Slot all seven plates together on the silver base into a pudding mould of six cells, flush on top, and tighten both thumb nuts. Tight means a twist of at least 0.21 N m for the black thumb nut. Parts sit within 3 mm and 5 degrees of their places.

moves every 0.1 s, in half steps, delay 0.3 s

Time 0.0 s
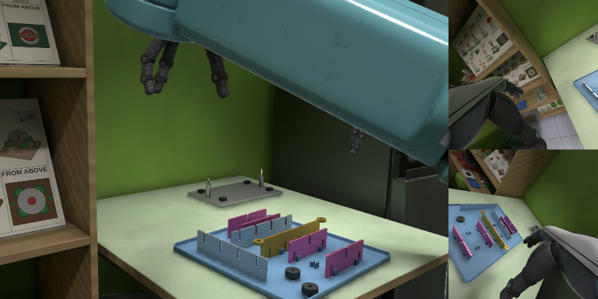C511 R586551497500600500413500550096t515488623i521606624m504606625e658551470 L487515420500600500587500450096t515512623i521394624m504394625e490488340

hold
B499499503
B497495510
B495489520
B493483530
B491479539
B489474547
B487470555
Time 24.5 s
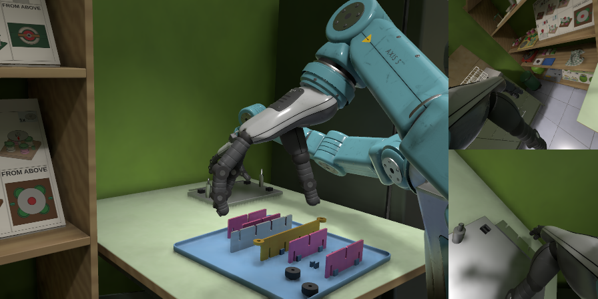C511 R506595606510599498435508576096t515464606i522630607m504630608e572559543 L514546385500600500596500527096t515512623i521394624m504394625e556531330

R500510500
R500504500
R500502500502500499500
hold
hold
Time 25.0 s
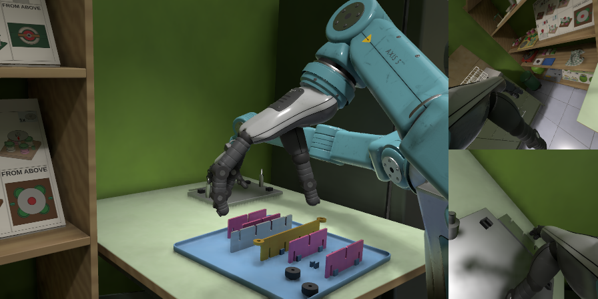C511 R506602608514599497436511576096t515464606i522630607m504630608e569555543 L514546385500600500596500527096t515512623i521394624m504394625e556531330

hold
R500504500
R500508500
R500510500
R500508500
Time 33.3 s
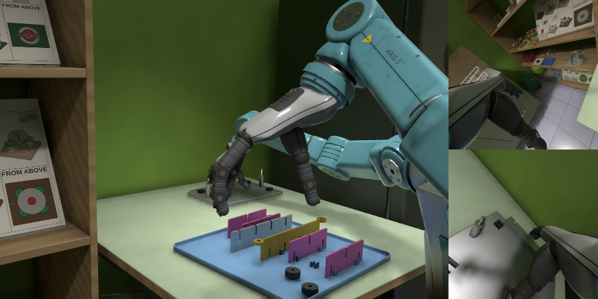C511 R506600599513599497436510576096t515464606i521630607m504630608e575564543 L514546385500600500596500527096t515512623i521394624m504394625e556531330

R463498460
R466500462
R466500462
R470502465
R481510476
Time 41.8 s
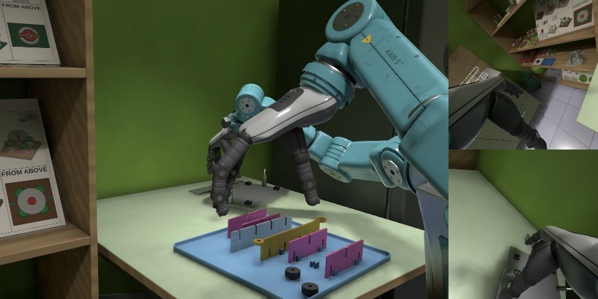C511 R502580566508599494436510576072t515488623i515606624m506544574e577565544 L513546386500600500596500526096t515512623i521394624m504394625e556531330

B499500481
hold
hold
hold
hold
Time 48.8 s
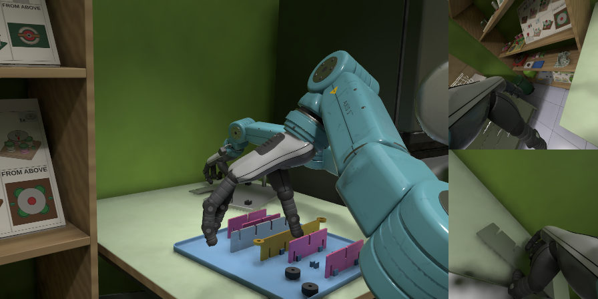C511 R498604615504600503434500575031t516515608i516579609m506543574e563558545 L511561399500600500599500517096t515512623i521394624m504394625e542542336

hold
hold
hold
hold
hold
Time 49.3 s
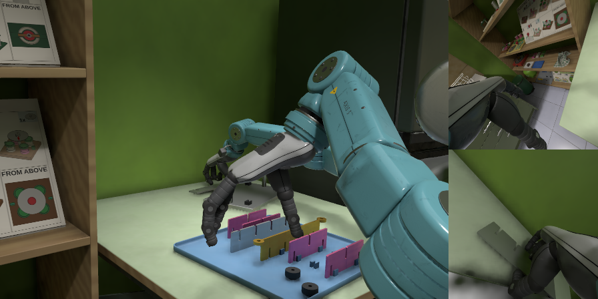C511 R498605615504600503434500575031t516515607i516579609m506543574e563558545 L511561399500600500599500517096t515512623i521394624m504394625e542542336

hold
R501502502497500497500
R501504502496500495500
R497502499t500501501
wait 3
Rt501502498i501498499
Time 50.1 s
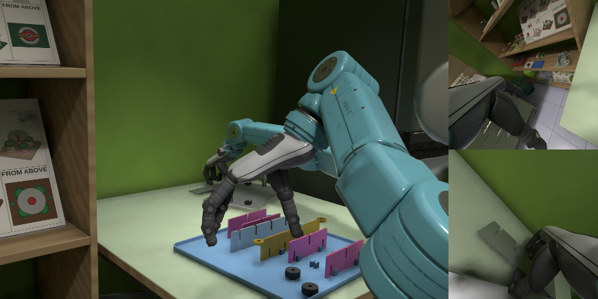C511 R498605615506600501434503575031t516515608i516579609m506543574e558558543 L511561399500600500599500517096t515512623i521394624m504394625e542542336

Rt501504498i501496499
hold
Rt500505500i500495500
Rt500499500i501495500
Rt500502500i500497499m500500499
Rt501505498i501494497m500500497
Rt501510498i501492497
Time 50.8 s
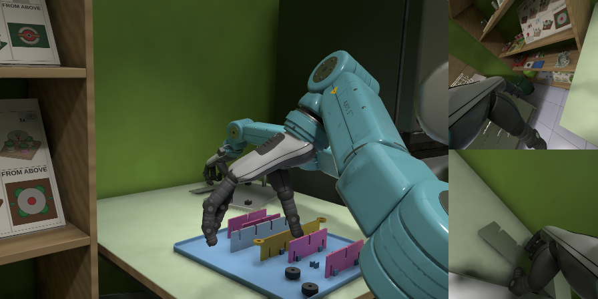C511 R498605615506600501434503575025t516519607i516575608m506543574e558558543 L511561399500600500599500517096t515512623i521394624m504394625e542542336

Ri501492497m500500497
Rt500509498i501491497m500500497
Rm500500497
Rm500500497
hold
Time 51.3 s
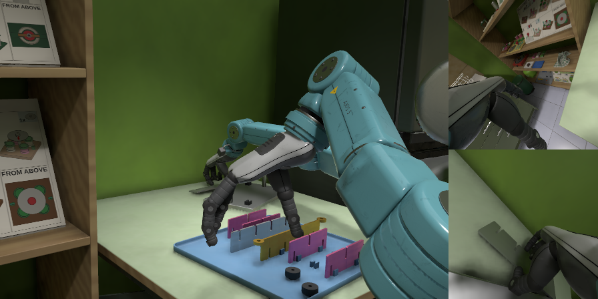C511 R498605615506600501434503575024t517519606i516574608m506544571e558558543 L511561399500600500599500517096t515512623i521394624m504394625e542542336

Rm500500497
hold
Rm500500497
R500498500
R500496500501500502500
R503490501503500503500i502490496m500501498
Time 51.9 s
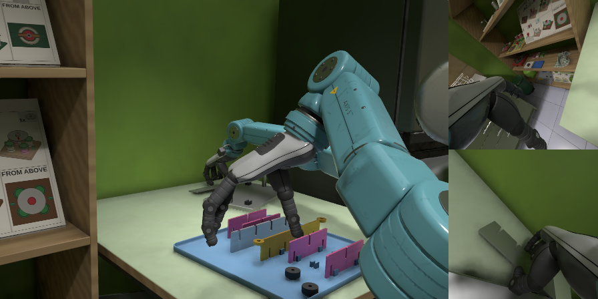C511 R498605615506600501434503575024t517520606i516575608m506544566e558558543 L511561399500600500599500517096t515512623i521394624m504394625e542542336

R502484499503500503500
R502478495503500503500
R505474491
R512472488501498502500
R516474482501494502500
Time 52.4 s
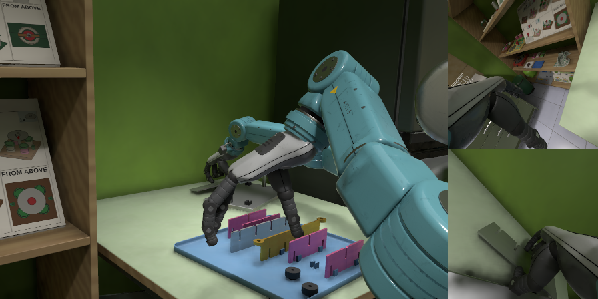C511 R498603615504600503434501575025t517520606i517575608m506545563e562557544 L511561399500600500599500517096t515512623i521394624m504394625e542542336

R522482471502488505500
R529488461504482509500
R536492458507478510500
R540494456507474512500
R542496456507474512500
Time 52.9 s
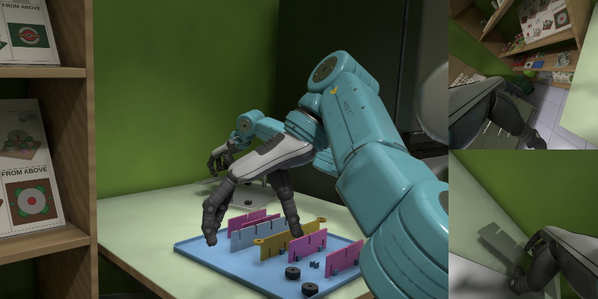C511 R502596610500600505430496571025t517520606i517575608m506545563e574565548 L511561399500600500599500517096t515512623i521394624m504394625e542542336

R539498459507476510500
R529498468505480507500
R519500479502486504500
R500502500500500500500
R500496500
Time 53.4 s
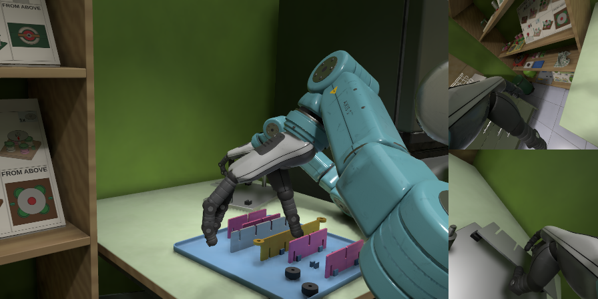C511 R512595599487598512418483554025t517520606i517575608m506545563e587588546 L511561399500600500599500517096t515512623i521394624m504394625e542542336

hold
hold
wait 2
R500504500 L501496502
Re502496499 L501490502e504492500
L503484501e507486501
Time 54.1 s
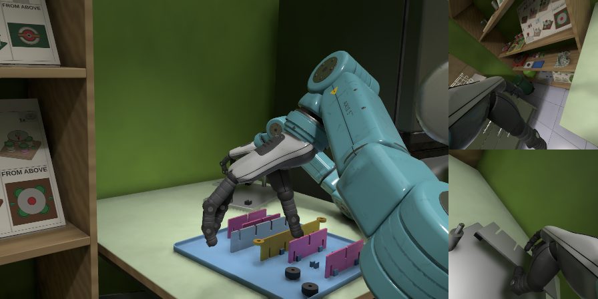C511 R512594598486598513417482553025t517520606i517575608m506545563e588590546 L511561398500600500599500517096t515512623i521394624m504394625e542542336

R500502500e511486500 L503478501e510480502
R500502500e513482499 L502474499e510478502
Re513480499 L500468500e511476504
Re514478496 L503462501e513472505
Re514474496 L500462500e513470505
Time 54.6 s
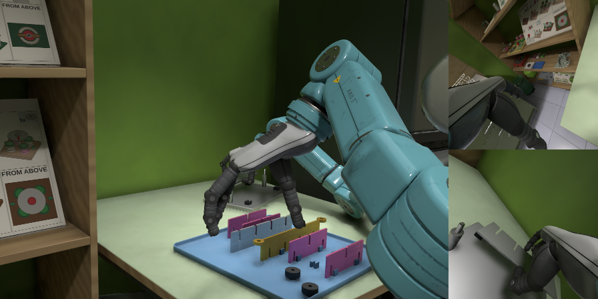C511 R512594598486598512417482553025t517520606i517575608m506545563e589589546 L512558399500600500599500517096t515512623i521394624m504394625e543539337

Re514472496 L500460500e516468506
Re514472496 L499460498e516470506
Re514472496 L500460500e514470507
Re512472497 L500460500e514470507
Re512472497 L498462501e514470507
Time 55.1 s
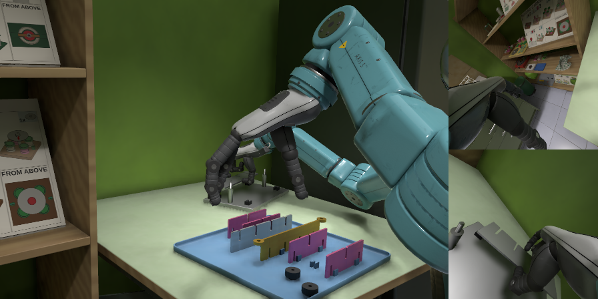C511 R512595599487598512417482553025t517520606i517575608m506545563e593582545 L512546399501600500599500517096t515512623i521394624m504394625e547531338

Re509474496 L498466501e512474508
Re507478497 L500470500e509478507
R500498500e505480498 L499474498e509482505
Re504484498 L497480499e506486504
Re504488498 L497486499e506490504
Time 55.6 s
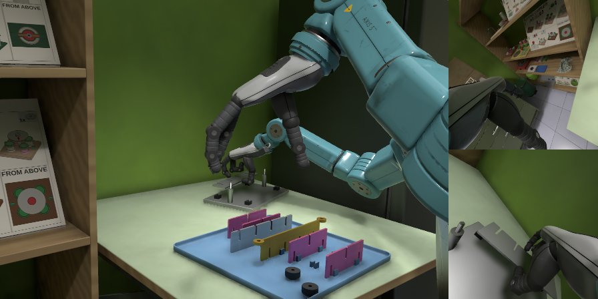C511 R512595599487598512417482553025t517520606i517575608m506545563e596575544 L512536399501600500599499517096t515512623i521394624m504394625e551523341

L497492499
hold
L500500500
hold
hold
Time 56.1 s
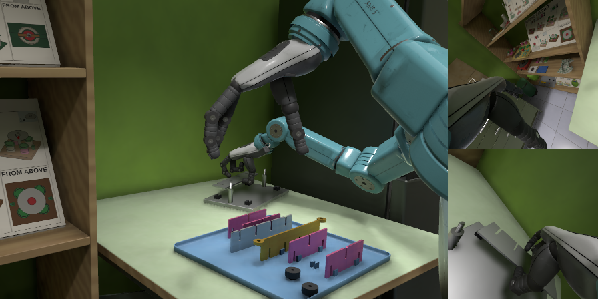C511 R512595599487598512417482553025t517520606i517575608m506545563e597571543 L511532399501600500599500517096t515512623i521394624m504394625e552520342

R503496501
R506498504t500507499i501490495 B500500502
R515498509500502500500 B500500505
R522500515500504500500 B501500508
R528498520500506500500 B501500511
R535500526500506500500 B501500513
R541498530500506500500 B502500515
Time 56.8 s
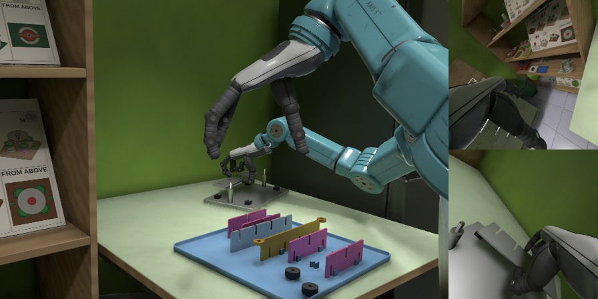C511 R512594599486598512417482553025t517520606i516574608m506545563e597571543 L511532398500600500598500518096t515512623i521394624m504394625e553520341

R547500534499506498500 B502501517
R551500537499508498500 B502501519
R556498539502510499500 B502500520
R558498542502510499500 B502500521
R558500542500508500500 B502500522
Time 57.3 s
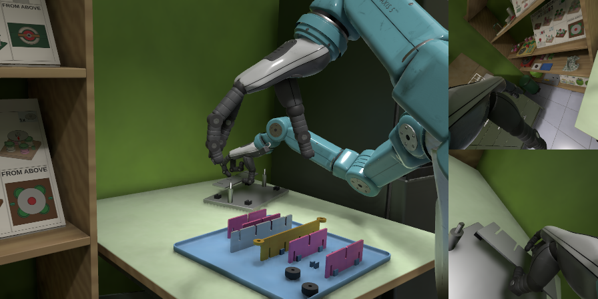C511 R512594599486598512417482553025t517519607i516574608m506545563e594572540 L512532391500600500597500522096t515512623i521394624m504394625e557520336

R558498542500508500500 B502501522
R558500542500510500500 B502501522
R560500542500510500500 B502500521
R556500539500508500500 B502500520
R551500537501508497500 B501500519
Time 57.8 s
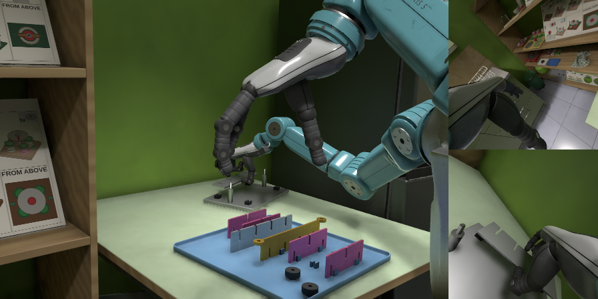C511 R511594598486598512417482552025t517519607i516574608m506545563e589573535 L514532380500600500595500530096t515512623i521394624m504394625e563520328

R546500535501508497500 B501501518
R541498530500506500500 B502501516
R535498526500506500500 B502500513
R528500520 B501500511
R521500517502504499500 B500500508
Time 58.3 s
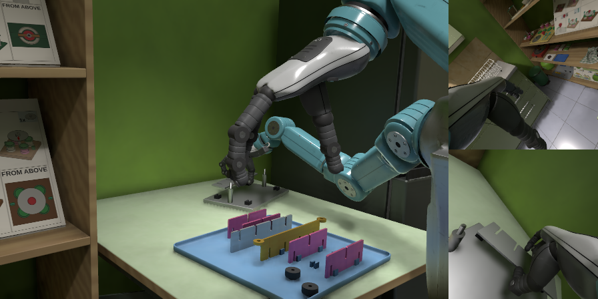C511 R511594598487598512417483553025t517519607i516574608m506545563e584573531 L517532369500600500593500538096t515512623i521394624m504394625e570520322

R514498511 B500500505
R507500506
hold
hold
hold
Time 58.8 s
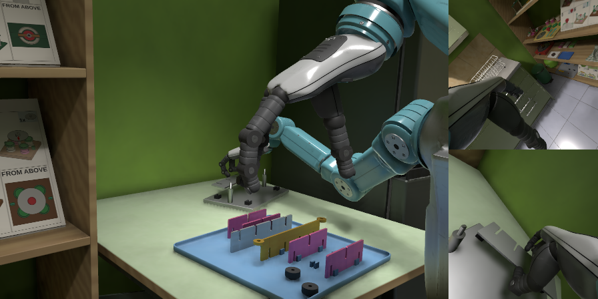C511 R511594598487598512417482553025t517519607i516574608m506545563e582572529 L519532364500600500591500542096t515512623i521394624m504394625e573520319

hold
R502502499
R504506498499498503500
R505508498500498504500
R505508498500498504500
R505508496500498504500
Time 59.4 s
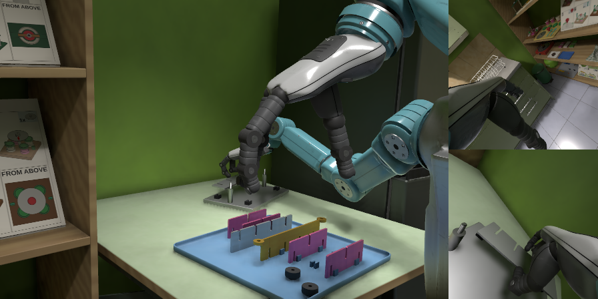C511 R512595598487598512417482552025t517519607i516574608m506545563e582573529 L519532363500600500591500542096t515512623i521394624m504394625e573520319

R503508497500496504500
R504508498500496504500
R505510498498498505500
R504510498
R502508499501500502500
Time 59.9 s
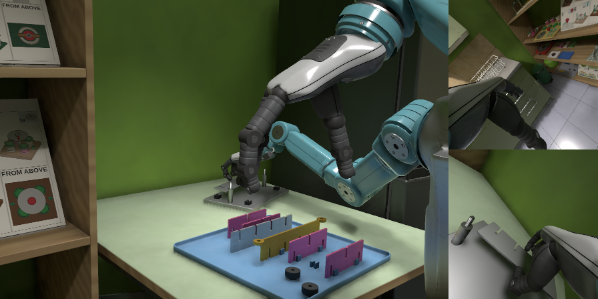C511 R512597597483598512416479550025t517519607i516574607m506545563e584575527 L519532363500600500591500542096t515512623i521394624m504394625e573520319

R500508500
R500508500
R500508500
R500508500
R500506500
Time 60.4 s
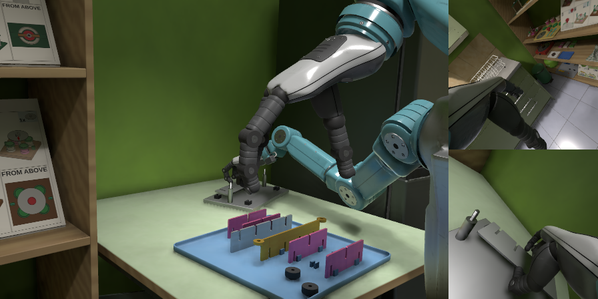C511 R513600597480597512416477550025t517519607i516574607m506545563e585577526 L519532363500600500591500542096t515512623i521394624m504394625e573520319

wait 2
Rt499508499i501491497
Rt500503500i501496499
Rt500499500i500501500
hold
Rt499498500i499502500
Rt499498501i499502500
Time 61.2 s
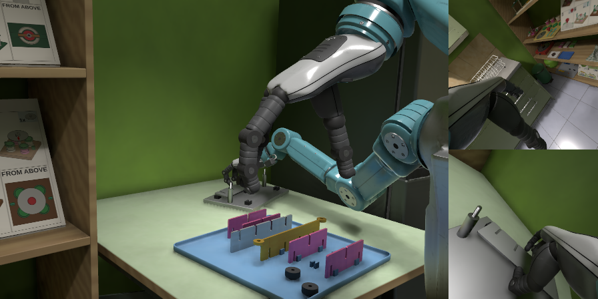C511 R513601597480597512416477550025t516519607i516574608m506545563e585578526 L519532363500600500591500542096t515512623i521394624m504394625e573520319

Rt499497502i499503500
Rt500498501i499503501m500500501
Rm500499505
Rt500499500i500501501
Rm500499504
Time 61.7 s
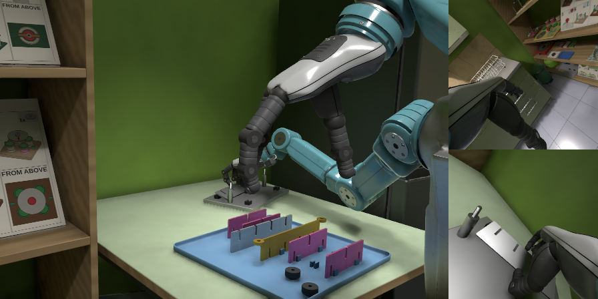C511 R513601597480597512416477550030t516516608i516578608m506545563e585578526 L519532363500600500591500542096t515512623i521394624m504394625e573520319

Rm500500502
hold
R500498500t500499501
R500496500
R500488500m500500501
R500478500m500500503
R500468500498500495500t500500499m500500504
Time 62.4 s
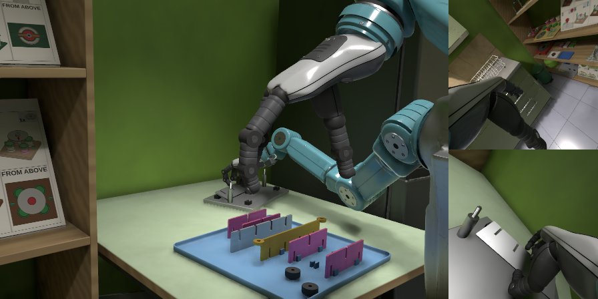C511 R513601597480597512416477550032t516515608i516579609m506544568e585577526 L519532363500600500591500542096t515512623i521394624m504394625e573520319

R497460499493500488500m500500504
R497452497490500482500
R497446497487500475500m500500502
R497452499488502477500
R497466499491502484500
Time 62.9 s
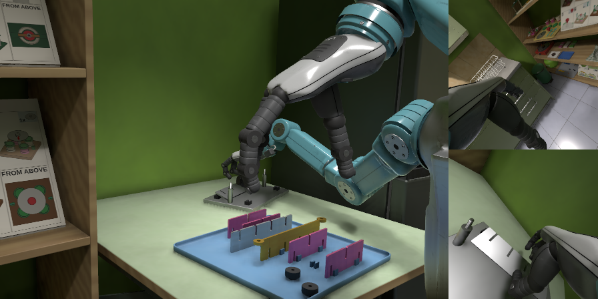C511 R513595597484598509415482550032t516514608i516579609m506543572e584573528 L519532363500600500591500542096t515512623i521394624m504394625e573520319

R497482499494500492500
hold
R500500500
hold
hold
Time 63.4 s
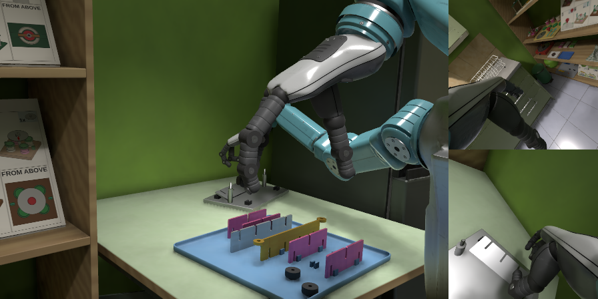C511 R513584596500600500414500552032t516514608i516579609m506543574e577560534 L519532363500600500591500542096t515512623i521394624m504394625e573520319

Rt500499502i500502503m500500502
Rt501494509i500509511m499502515
Rt501486515i502518515m498516537
Rt500478513i503519512m498547547
Rt499481506i505513505m499558534
Rt501488500m500540513
Rt499495499i503503499m500522500
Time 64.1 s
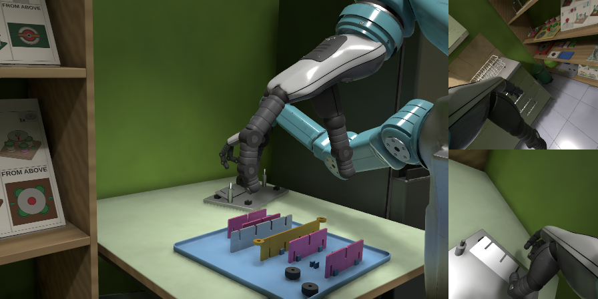C511 R513584596500600500414500551045t517508617i516590620m505545592e577560534 L519532363500600500591500542096t515512623i521394624m504394625e573520319

Ri501503499m500510499
hold
hold
R500502500t500503501i500493501m500496500
R500506500t500508501i500487501m500489500
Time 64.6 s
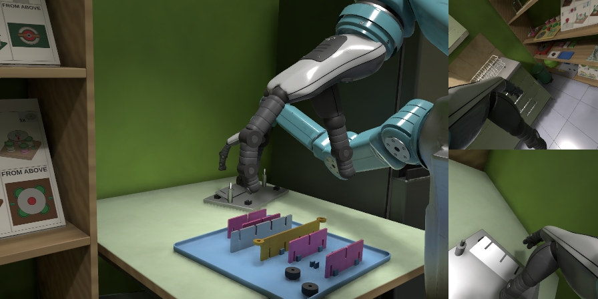C511 R513584596500600500414500551096t516488623i521605624m504604625e577560534 L519532363500600500591500542096t515512623i521394624m504394625e573520319

R500512500t500511501i500485501m500488500
R501514502t500512500i500488500m500488500
R501516502t500511500i500488500m500488500
R500518500t500512500i500496500m500488500
R502518499t500506500i500495500m500495500
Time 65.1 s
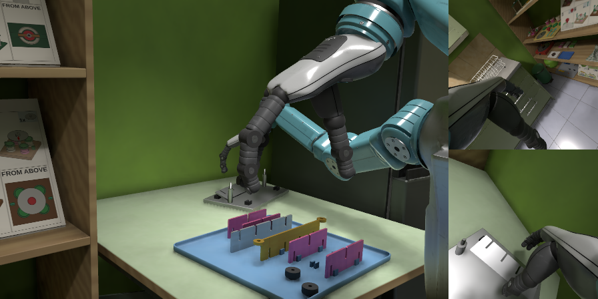C511 R513586596500600500414500551085t515496624i521593625m504597625e577561533 L519532363500600500591500542096t515512623i521394624m504394625e573520319

R500516500t500505500m500495500
R500514500t499500500i500499500m500499500
R500514500t500507500i500496500m500497500
R500514500t500502500i500499500m500499500
R500516500t501505500i500496500m500498500
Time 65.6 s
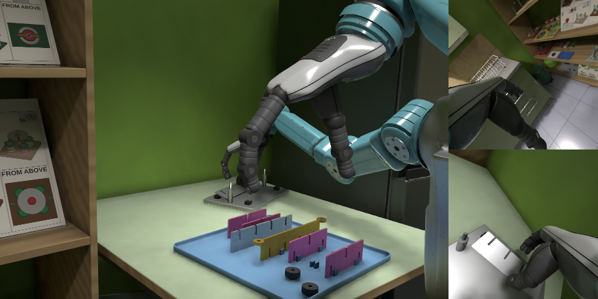C511 R513590596500600500414500551059t515509624i521582625m504584625e578563533 L519532363500600500591500542096t515512623i521394624m504394625e573520319

R500516500t500499500i500501500m500499500
R500514500m499500500
R500510500t500499500m500501500
R500506500
hold
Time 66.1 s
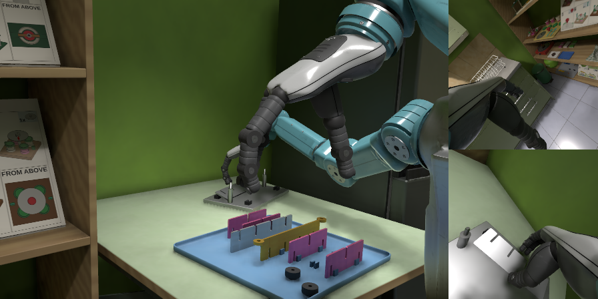C511 R513594596500600500414500551051t515514624i521579626m504581625e578564532 L519532363500600500591500542096t515512623i521394624m504394625e573520319

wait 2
R500502500
R500506500
R500510500
R500510500
R500508500501502502500
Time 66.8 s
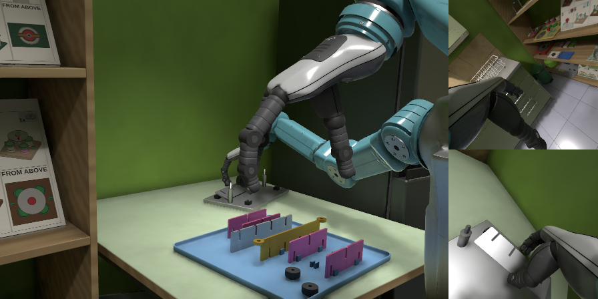C511 R513596596500600500414500551054t515513624i521581625m504582625e578565532 L519532363500600500591500542096t515512623i521394624m504394625e573520319

R500508500
R500508500
hold
hold
hold
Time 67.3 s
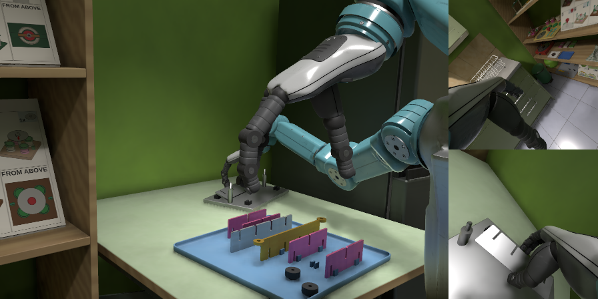C511 R513598596499600500415499552054t515513624i521581625m504582625e579566531 L519532363500600500591500542096t515512623i521394624m504394625e573520319

Rt500505500i500495500m500495500
hold
Rt500505500i500495500m500495500
Rt500504500i500495500m500495500
Rt500504500i500495500m500495500
Rt500504500i500495500m500495500
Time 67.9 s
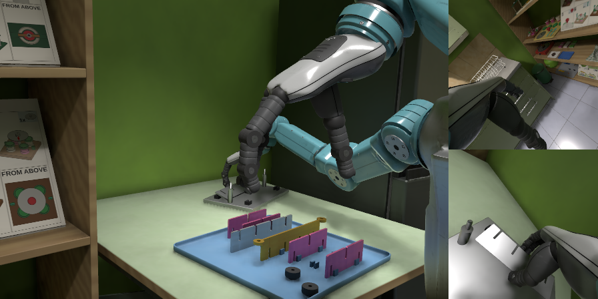C511 R513599596499600500415499552047t515516624i521577626m504578625e579567531 L519532363500600500591500542096t515512623i521394624m504394625e573520319

Rt500504500i500495500m500495500
Rt500504500i500499500m500495500
Rt500499500m500495500
Rm500495500
Rt500502500i500498500m500500499
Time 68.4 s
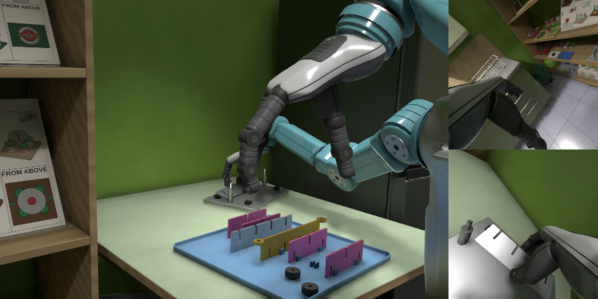C511 R513598596499600500415499552034t515521625i521571626m504570625e579567531 L519532363500600500591500542096t515512623i521394624m504394625e573520319

Rt500511498i500493499m500499499
Rt501520495i500488497m500497498
Rt502522494i500487496m500494498
Rt501513497i500492498m500496499
Rt501506499i500495499m500496500
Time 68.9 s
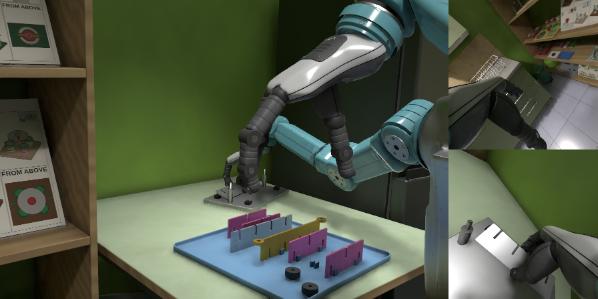C511 R513598596499600500415499552027t515525624i521567625m504567625e578567531 L519532363500600500591500542096t515512623i521394624m504394625e573520319

Rt500503500i500496500m500496500
Rt500505499i499494499m500496500
Rt500508498i499493498m500495499
Rt500509497i499492498m500495499
Rt501510497
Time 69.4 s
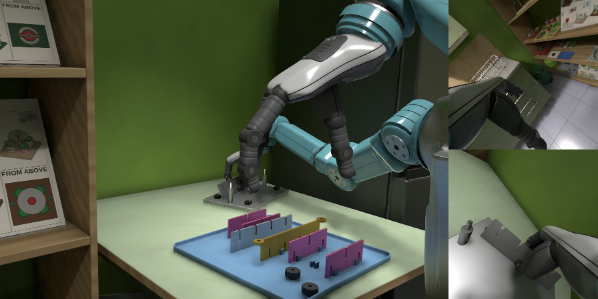C511 R513598596499600500415499552004t516540621i521557623m504560623e578567531 L519532363500600500591500542096t515512623i521394624m504394625e573520319

Ri500492497m500496499
Rt501511496i500491497m500495499
Rt501512496
Ri500491497
Ri500490496m500495498
